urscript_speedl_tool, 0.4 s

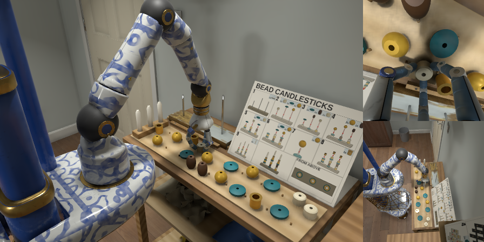R 56 653 1005, 0 100 0, -54 0 84, 32, tips 0 -23 146, 21 12 147, -21 12 147. Base. Camera 688, -2 47 88, 100 4 0

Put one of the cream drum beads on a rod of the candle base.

speedl(in_tool([0.000, 0.023, -0.105, 0.00, 0.00, 0.02]), a=5)
rq_move(225)
set_thumb([0.000, 0.000, 0.000])
set_index([0.000, 0.000, 0.000])
set_middle([0.000, 0.000, 0.000])
set_base([0.000, 0.000, 0.000])
